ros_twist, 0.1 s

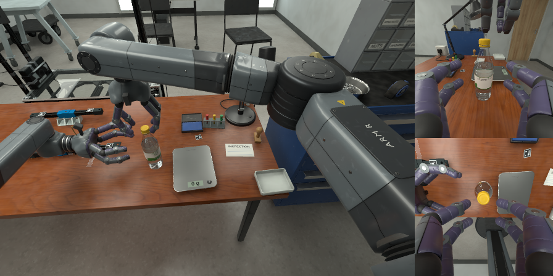R 634 176 249, 0 -1 -100, 4 -100 1, 51, tips 22 -35 176, 22 35 176, -22 35 176, -22 -35 176. L 654 260 152, 4 -100 -9, -100 -4 0, 91, tips 22 55 176, 22 -55 176, -22 -55 176, -22 55 176. Camera 131 -6 696, 69 -5 -72, -8 -100 0

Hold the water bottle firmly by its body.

right_twist: {linear: {x: 0.004, y: 0.008, z: -0.021}, angular: {x: 0.00, y: 0.00, z: 0.00}}
right_gripper: {position: 0.038}
right_thumb: {thumb_x: 0.000, thumb_y: -0.055, thumb_z: 0.020}
right_index: {index_x: 0.000, index_y: 0.094, index_z: 0.030}
right_middle: {middle_x: 0.000, middle_y: 0.094, middle_z: 0.030}
right_ring: {ring_x: 0.000, ring_y: -0.094, ring_z: 0.030}
left_twist: {linear: {x: 0.003, y: -0.076, z: -0.039}, angular: {x: 0.00, y: 0.00, z: 0.00}}
left_gripper: {position: 0.085}
left_thumb: {thumb_x: 0.000, thumb_y: -0.042, thumb_z: 0.000}
left_index: {index_x: 0.000, index_y: 0.040, index_z: 0.000}
left_middle: {middle_x: 0.000, middle_y: 0.040, middle_z: 0.000}
left_ring: {ring_x: 0.000, ring_y: -0.040, ring_z: 0.000}
